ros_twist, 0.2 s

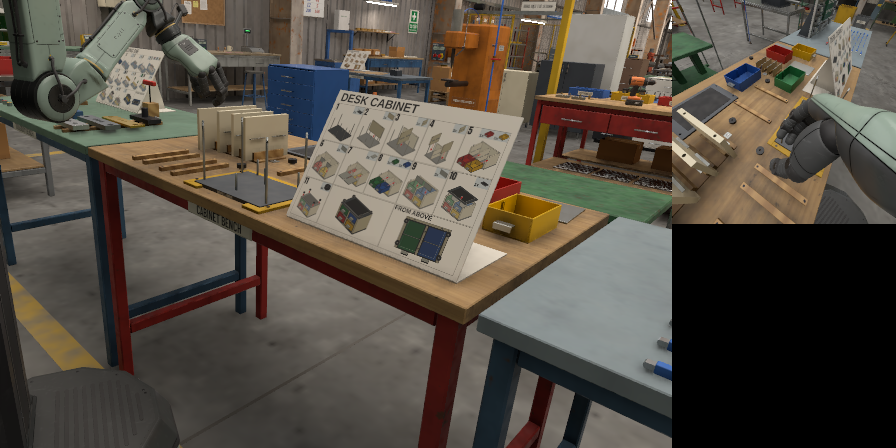R 445 155 1069, 29 37 -88, 56 -81 -16, 36, tips 20 28 149, 30 84 150, 8 84 150, -13 48 80. Base. Camera 124 -1230 1233, 43 83 -34, 90 -44 6

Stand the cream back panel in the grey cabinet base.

twist: {linear: {x: 0.000, y: 0.000, z: 0.000}, angular: {x: 0.00, y: 0.00, z: 0.00}}
gripper: {position: 0.036}
thumb: {thumb_x: 0.000, thumb_y: 0.000, thumb_z: 0.000}
index: {index_x: 0.000, index_y: 0.000, index_z: 0.000}
middle: {middle_x: 0.000, middle_y: 0.000, middle_z: 0.000}
ring: {ring_x: 0.000, ring_y: 0.000, ring_z: 0.000}
cmd_vel: {linear: {x: -0.020, y: 0.000}, angular: {z: 0.00}}
